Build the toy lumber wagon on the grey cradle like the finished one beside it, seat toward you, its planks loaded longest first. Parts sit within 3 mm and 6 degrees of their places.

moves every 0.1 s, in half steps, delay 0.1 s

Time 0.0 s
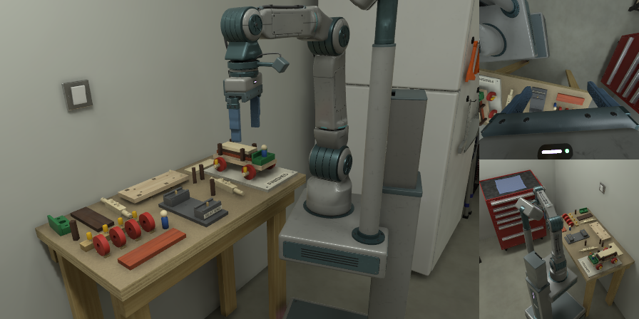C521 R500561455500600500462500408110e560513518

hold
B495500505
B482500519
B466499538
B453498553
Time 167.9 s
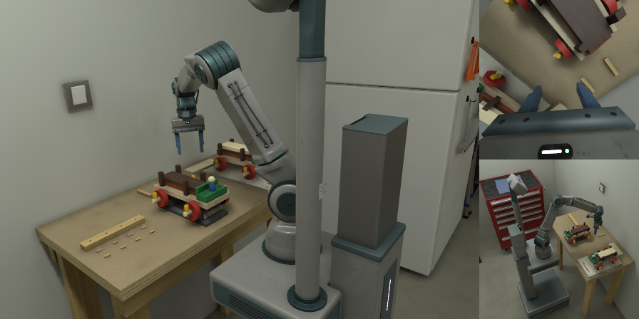C521 R451609570499600500400499490068e479530492

R505526613500556500500
R504532612502554501500
R503538609503552500500
R502548605503550500500e475584590
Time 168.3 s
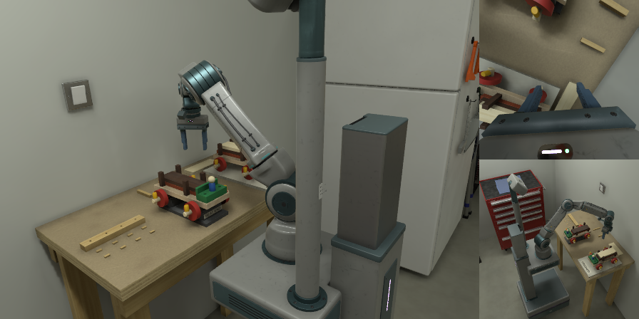C521 R452615593499600500404499529068e471544510

R501558599500548500500e484590589
R503566588500544500500
R503574569502534501500
R500572545502522501500
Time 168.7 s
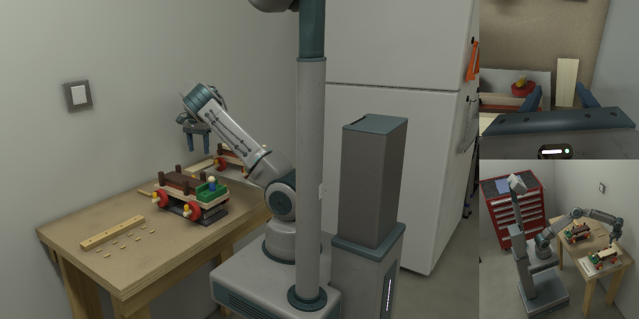C521 R453627612500600500419501559068e469562528

R499554523502512501500
R499532507
R500514500
hold
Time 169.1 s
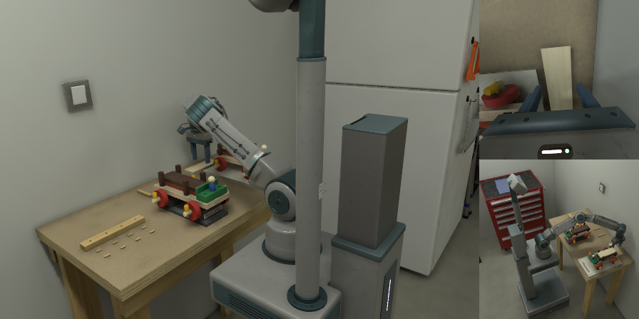C521 R453637617500600500424500565068e469567531

hold
hold
R500506500500500500494
R500514500
R500522500
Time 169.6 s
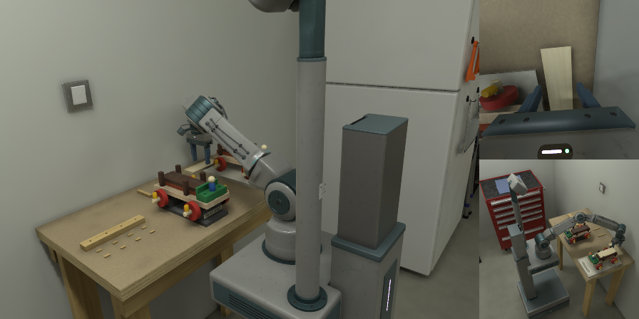C521 R453638617500600500424500565062e469567531

R500524500
R502522501
R502516501
hold
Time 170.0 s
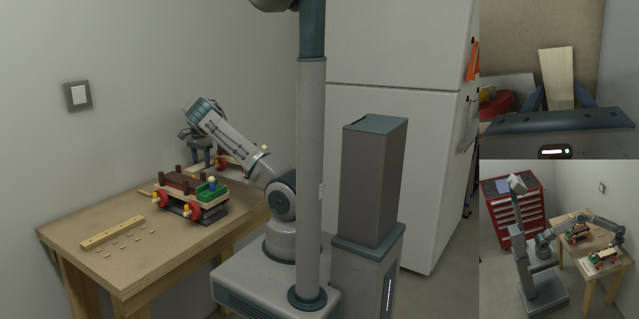C521 R453643617500600500424500565062e468569531

R500502500
hold
hold
R500500500500500500460
R500500500500500500460
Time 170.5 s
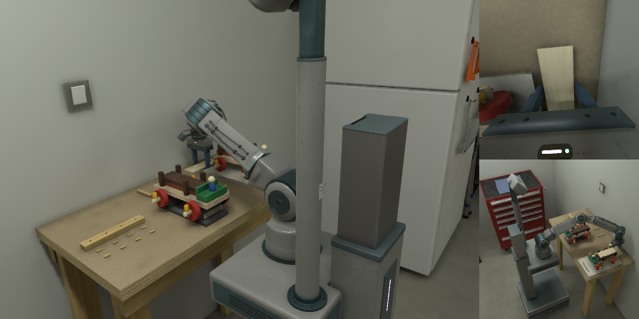C521 R453643617500600500424500565058e468569531

R500500500500500500490
R500500500500500500490
R500494500500500500490
R500482500
R501458498
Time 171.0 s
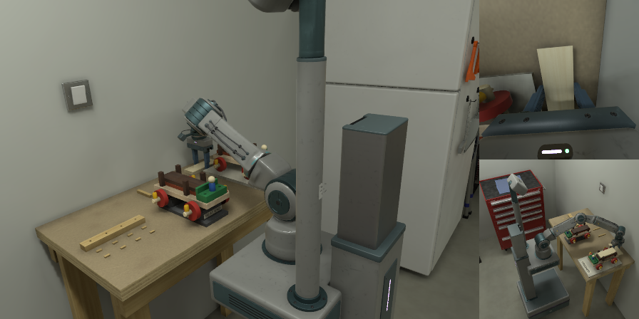C521 R453642617500600500424500565055e468568531

R501432498500498500500
R499414486500492500500e506466481
R499410465500482500500
R496414441500472500500
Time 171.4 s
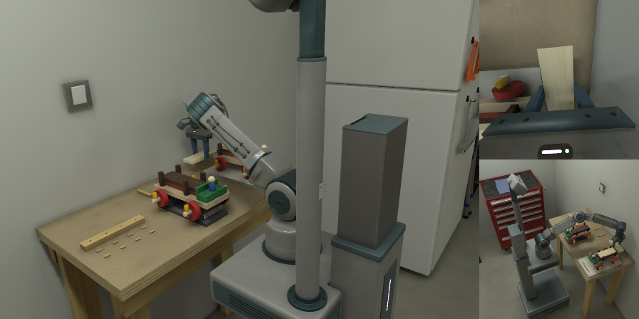C521 R453627614499600500420499560055e469561527

R496424422500462500500
R495438411498456499500
R495448403498452499500
R496456398498450499500
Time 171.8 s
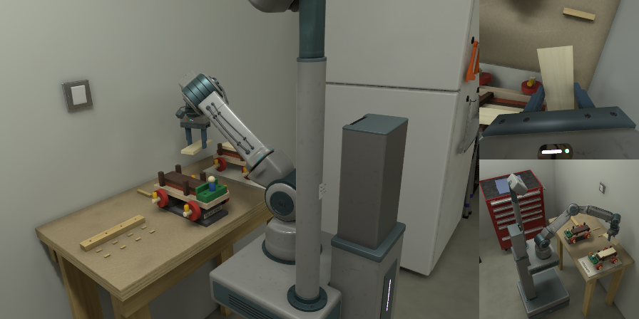C521 R452613597499600500406499534055e471544511

R496464395500448500500
R494470394500448500500
R495474393498448499500e541442416
R495478393498446499500
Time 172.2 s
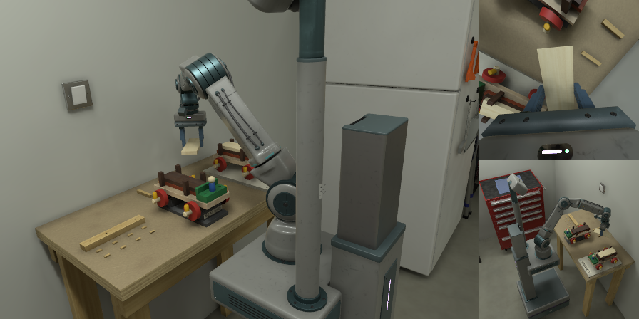C521 R451607575499600501400499498055e478530493

R494482391498446499500
R495486390500446500500
R495490390500446500500
R497496391500446500500
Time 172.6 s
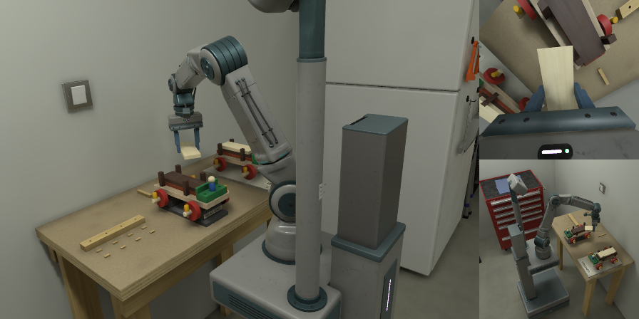C521 R449604552499600501408500460055e493520479

R495502393498446499500
R494510400498450499500
R495516411498456499500
R498522435499468502500
